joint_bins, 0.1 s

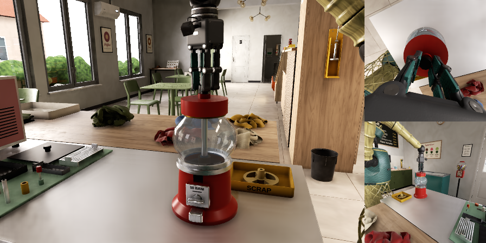R joints 142 25 35 105 -45 -61 20, 709 -136 349, -1 0 -100, 41 -91 -1, 27. Torso joints 686. Base. Camera 903 513 415, -19 -95 -24, -98 21 -2

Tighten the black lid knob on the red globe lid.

133 121 119 128 139 134 162 37 128 128 128 128
